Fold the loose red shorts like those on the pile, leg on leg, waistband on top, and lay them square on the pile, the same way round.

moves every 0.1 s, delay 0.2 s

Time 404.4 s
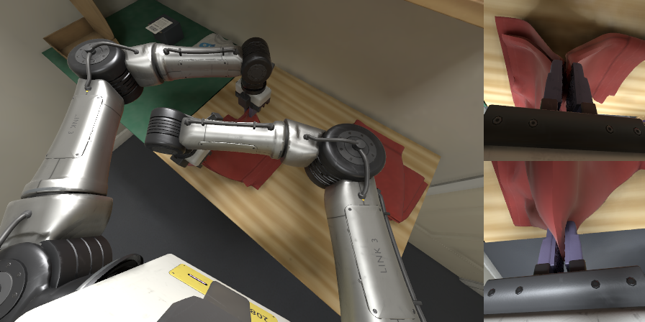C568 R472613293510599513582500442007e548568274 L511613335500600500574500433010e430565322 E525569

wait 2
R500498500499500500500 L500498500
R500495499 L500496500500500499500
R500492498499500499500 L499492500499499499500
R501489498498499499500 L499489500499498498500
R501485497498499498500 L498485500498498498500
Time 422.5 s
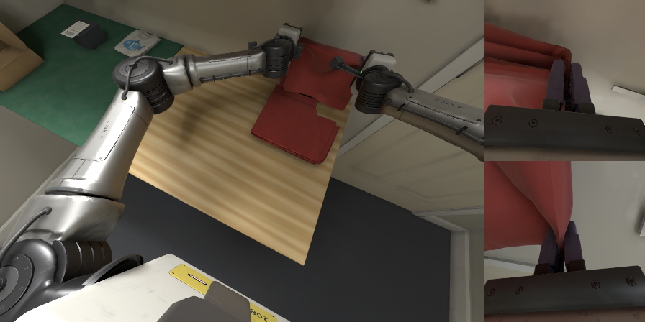C569 R592587362531527591506404526006e603544248 L541586388544526586512403523007e442574326 E525569

R492509485499500501500 L492510485499500500500
R492510483498500501500 L492510483498500500500
R492511483 L492510483498500501500
R493510484499500500500 L492510484
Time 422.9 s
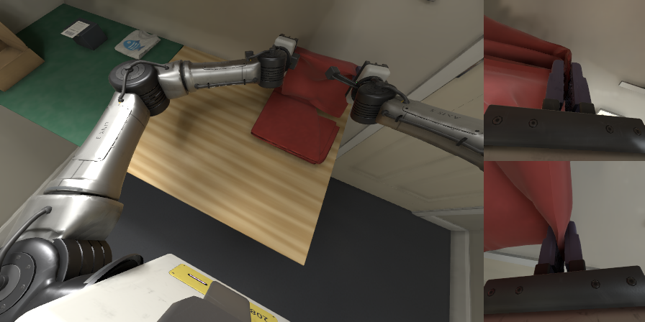C569 R589590356531529590507404528006e606545246 L538590382544528585513404525007e438576327 E525569

R493511484499500500500e504499495 L492510485499500501500
R492511485499500501500 L492511485
R492511485499500501500 L493511485498499500500
R493511485498500501500 L493512485
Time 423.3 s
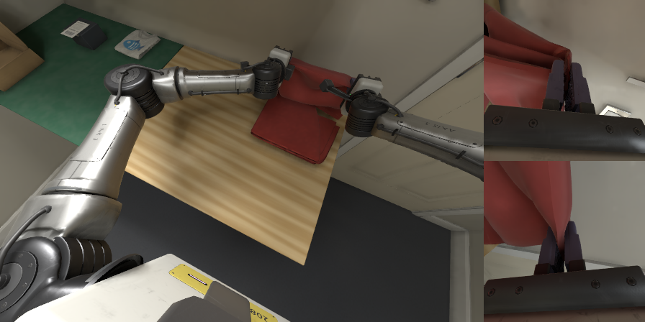C569 R586595349531531590508405530006e608546243 L535594376544531584514405527007e434579326 E525569

R493512484 L493512485499500501500
R492513484498500500500 L492513484499500501500
R492513484 L492513484498500501500e492503499
R493512484499500501500 L492512484
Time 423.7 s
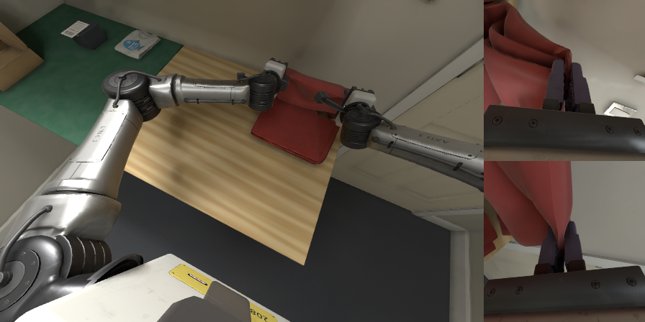C569 R583600343530533589509406532006e610547242 L532600369543533584515405529007e431582326 E525569

R493512484499500501500 L493511485499500501500
R493512485498500501500 L493513485
R493512485e501502499 L493513485498500500500
R493512486499500501500 L493512486498500500500
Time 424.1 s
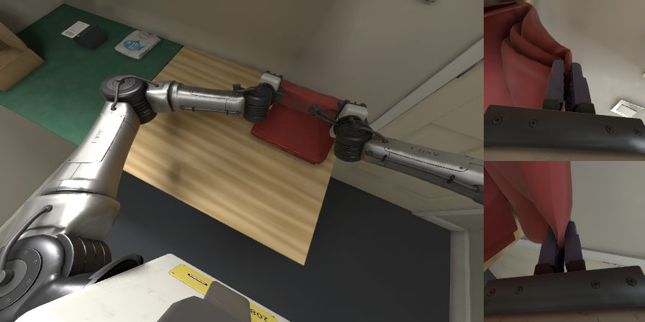C569 R580605336530536589510407534006e612549240 L529605362543535583516406531007e427584325 E525569

R493512486499500501500 L493511486499500501500
R494512486498500501500 L493512486499500501500
R494511486 L494512486498500501500
R493512486499500500500 L494512487
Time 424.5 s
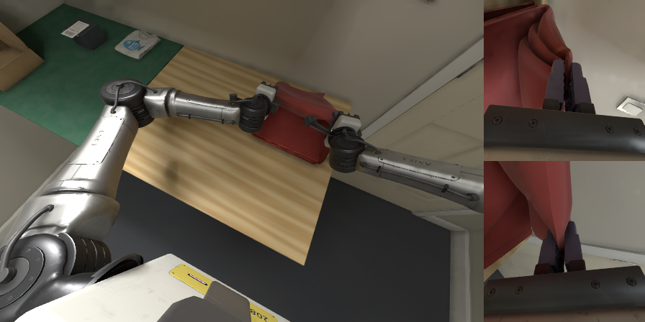C569 R577610330529538588511407536006e613551239 L525610356543537583517407533007e425587325 E525569

R493513486498500500500 L493512486499500501500
R493513485498500501500e504512498 L492513486498500501500e495503499
R493513485e505518496 L493513485
R493513486499500501500e505517496 L493513486
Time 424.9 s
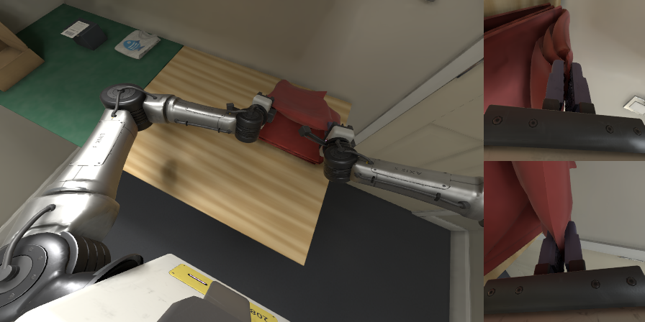C569 R574615324529540587512408538006e614554239 L523615351542539582518408535007e423590324 E525569

R494513486498500501500 L493513486499500501500
R494512487 L494512487498499501500
R494511488499500500500 L495511487
R494510489499500500500 L495511489499500500500
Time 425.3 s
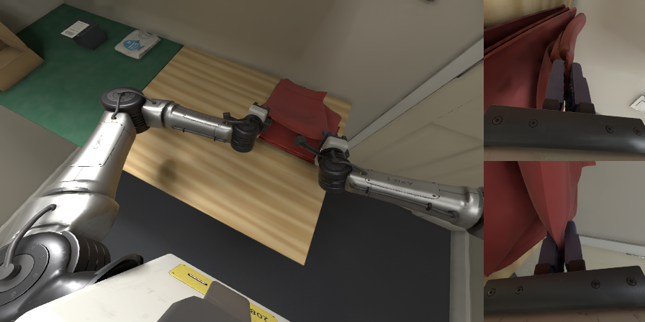C569 R571620318528542586513409540006e616560237 L520620345542541581519409537007e421592323 E525569

R495509489 L494510490
R496509491499500501500 L495508491499500501500
R497507493 L497506493499500501500
R498505495499500500500 L498505495
